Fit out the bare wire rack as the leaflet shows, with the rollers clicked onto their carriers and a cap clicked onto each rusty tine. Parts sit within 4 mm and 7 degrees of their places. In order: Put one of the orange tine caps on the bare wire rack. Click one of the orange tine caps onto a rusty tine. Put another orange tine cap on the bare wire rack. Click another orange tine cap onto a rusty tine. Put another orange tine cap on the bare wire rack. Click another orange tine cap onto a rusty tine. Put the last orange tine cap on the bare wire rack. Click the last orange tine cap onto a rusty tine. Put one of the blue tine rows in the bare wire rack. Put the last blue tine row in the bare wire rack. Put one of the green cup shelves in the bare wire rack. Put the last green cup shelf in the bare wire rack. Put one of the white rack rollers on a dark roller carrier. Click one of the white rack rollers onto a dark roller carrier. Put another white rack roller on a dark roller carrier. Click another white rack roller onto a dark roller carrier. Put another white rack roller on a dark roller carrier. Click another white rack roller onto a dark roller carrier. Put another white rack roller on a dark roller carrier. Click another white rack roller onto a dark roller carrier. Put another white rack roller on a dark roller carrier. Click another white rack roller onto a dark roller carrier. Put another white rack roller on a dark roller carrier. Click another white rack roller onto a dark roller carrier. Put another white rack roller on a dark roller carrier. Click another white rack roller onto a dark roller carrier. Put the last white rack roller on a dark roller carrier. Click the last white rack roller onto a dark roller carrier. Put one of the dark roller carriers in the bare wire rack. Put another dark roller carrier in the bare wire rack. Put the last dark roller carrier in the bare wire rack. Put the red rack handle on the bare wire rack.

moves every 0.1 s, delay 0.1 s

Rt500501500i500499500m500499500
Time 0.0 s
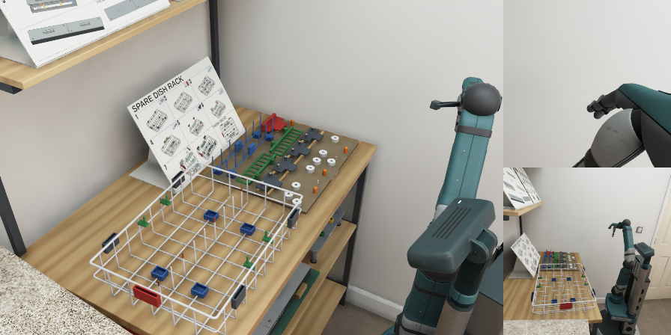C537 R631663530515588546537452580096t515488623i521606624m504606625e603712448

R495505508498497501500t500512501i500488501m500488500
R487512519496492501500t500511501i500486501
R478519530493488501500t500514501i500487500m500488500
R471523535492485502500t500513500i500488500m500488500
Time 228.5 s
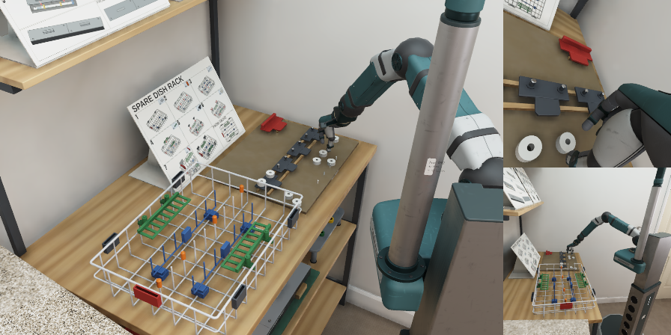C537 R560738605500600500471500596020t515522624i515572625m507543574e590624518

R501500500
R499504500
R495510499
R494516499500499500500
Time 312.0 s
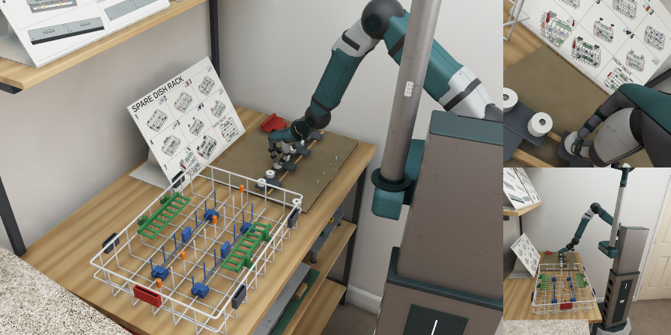C537 R519739583496600503424495564000t515536624i516556625m506543574e574608542

R501514499t500501500i500501500
Rt501506499i501496499m500500499
Rt501511497i501491497m500500497
R500510500t501509497i501492497
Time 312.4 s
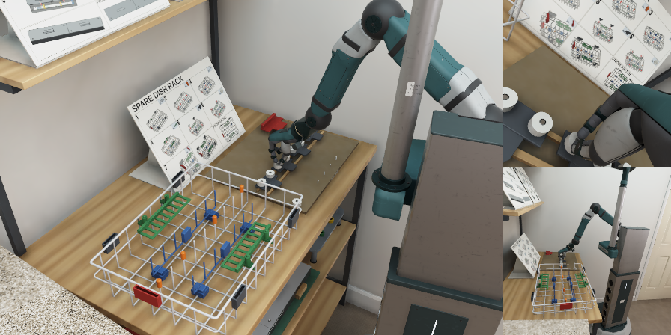C537 R519739583496600504424494564000t515536624i516556625m506543574e574609542

R501505499i501493498m500500497
R501501499t501506498i501495498m500500497
R500497500i500499500m500500497
R500497500t501503499m500500497
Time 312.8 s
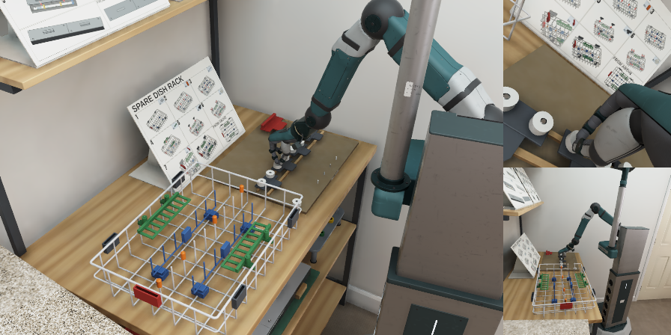C537 R519739583497600503424495564000t515539624i517551624m506543570e574608541

Rt500497501i499505502m500500502
hold
Rm500500503
Rt500493501i499507500m500500502
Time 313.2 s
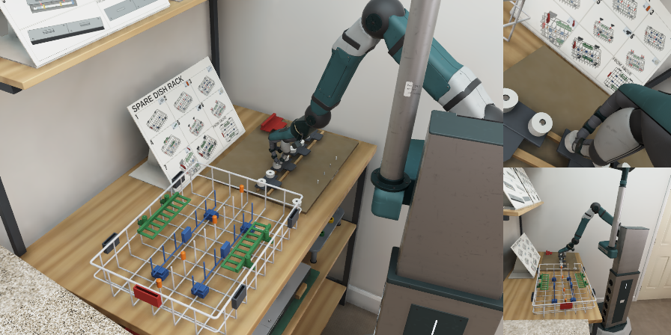C537 R519738583497600503424496564000t515538624i516555625m507543570e575607541

R498499502498500498500t500485500i499515499m500500502
R496499503496500496500i499514500m500500502
R497500503m500500502
hold
